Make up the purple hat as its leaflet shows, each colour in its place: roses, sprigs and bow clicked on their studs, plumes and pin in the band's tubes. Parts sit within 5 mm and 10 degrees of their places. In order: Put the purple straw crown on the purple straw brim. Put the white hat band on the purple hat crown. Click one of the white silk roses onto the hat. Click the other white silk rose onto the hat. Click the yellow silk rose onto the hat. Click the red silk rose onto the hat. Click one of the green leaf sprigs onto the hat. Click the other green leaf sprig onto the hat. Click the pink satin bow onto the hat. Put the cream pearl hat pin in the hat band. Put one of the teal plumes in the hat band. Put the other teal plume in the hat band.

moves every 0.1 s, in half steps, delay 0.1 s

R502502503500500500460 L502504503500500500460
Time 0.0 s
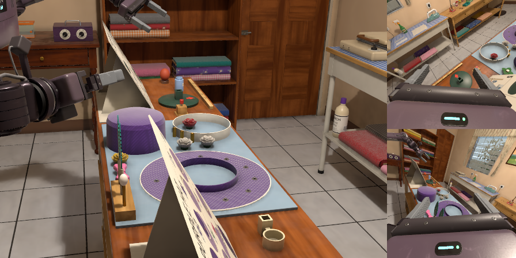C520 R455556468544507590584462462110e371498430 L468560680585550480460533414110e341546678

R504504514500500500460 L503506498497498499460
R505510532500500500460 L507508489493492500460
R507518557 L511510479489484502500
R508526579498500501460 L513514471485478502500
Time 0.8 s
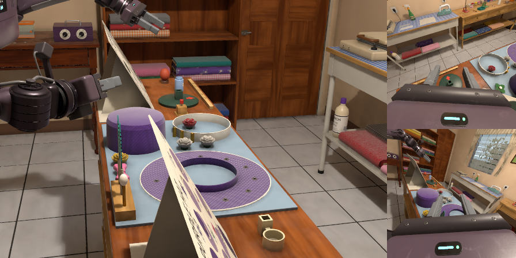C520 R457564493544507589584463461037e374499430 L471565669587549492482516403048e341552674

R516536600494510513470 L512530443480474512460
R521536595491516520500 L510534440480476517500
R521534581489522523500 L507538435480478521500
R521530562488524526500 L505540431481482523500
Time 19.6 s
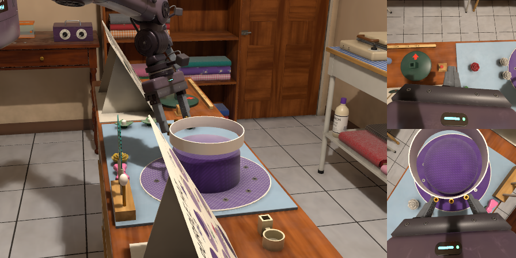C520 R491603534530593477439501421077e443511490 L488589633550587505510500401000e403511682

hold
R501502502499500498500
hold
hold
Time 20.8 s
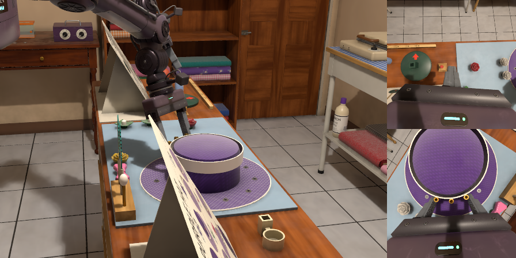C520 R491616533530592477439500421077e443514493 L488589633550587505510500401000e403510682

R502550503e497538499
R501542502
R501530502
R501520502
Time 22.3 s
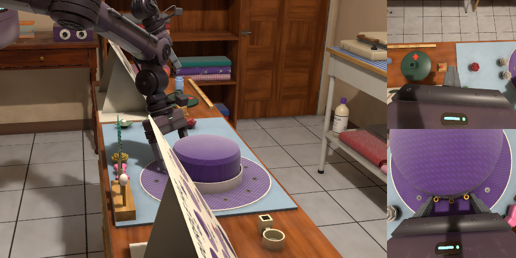C520 R491627533530592477439500421089e443523496 L488589633550587505510500401000e403510682

hold
hold
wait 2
R500484504
R497462507
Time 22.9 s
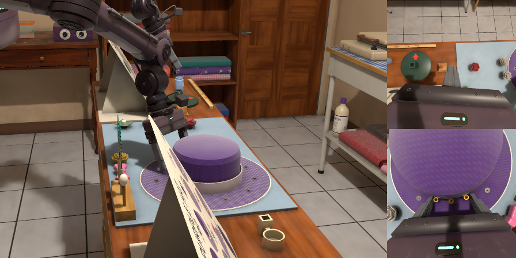C520 R491627533531592477439500421089e443523496 L488589633550587505510500401000e403510682

R497444507
R496430505
R499412505e499438482
R500400504e497408495
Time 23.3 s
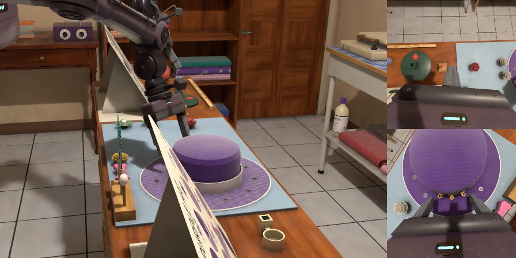C520 R490615534531592477439501421089e443517493 L488589633550587505510500401000e403510682

R502394503e490400495
R502394503e483400499
R503400501e475398501
R503408501e470406504
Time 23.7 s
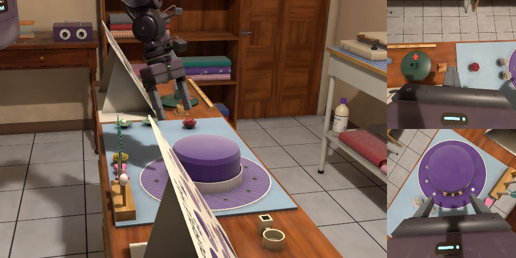C520 R490591535531592477439501421089e441496493 L488589633550587505510500401000e403510682

R501432502e474436499
R501458502
R504482502
R505496501
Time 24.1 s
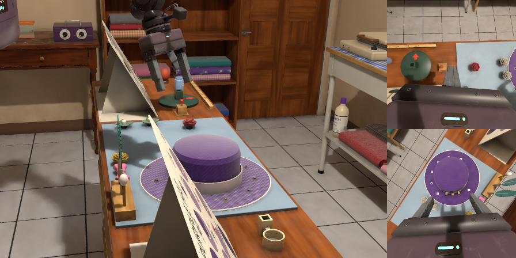C520 R489575534531592477439501421089e436481494 L488589633550587505510500401000e403511682

hold
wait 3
R502502503
hold
hold
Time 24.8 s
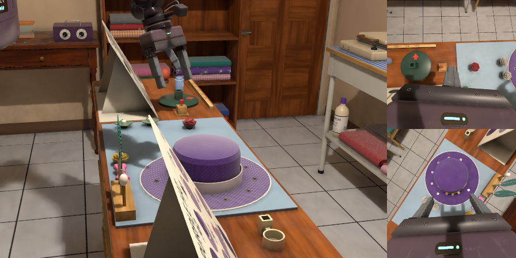C520 R489575534531592477439500421089e436481494 L488589633550587505510500401000e403510682

R502500503 B501497500
B503490500
B507479499
B510468498
B513458498
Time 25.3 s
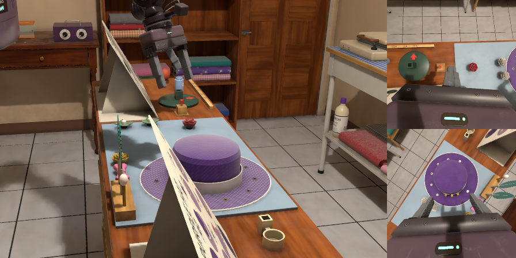C520 R490574531531592476439500421089e437481490 L489589630550587505510499401000e405510677

R507506496 B516450498
B517444498
B519441499
B520440499
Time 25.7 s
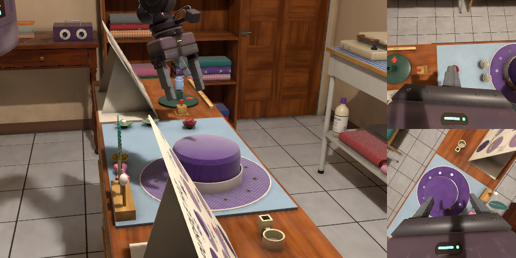C520 R497574507530592476438500422089e443481467 L497589606550587504509500400000e413510655

B520440498
B519442498
B518447499
B516453499
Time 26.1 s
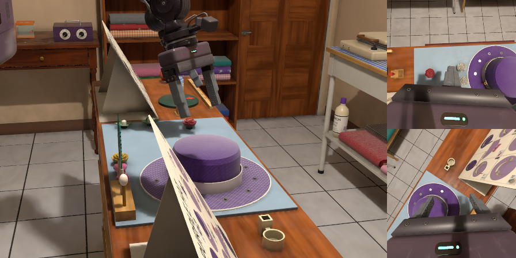C520 R506574480530592476437501422089e451481440 L506589579550587504509500400000e423510627

B513461499
B509471499
B505482499
B502492500
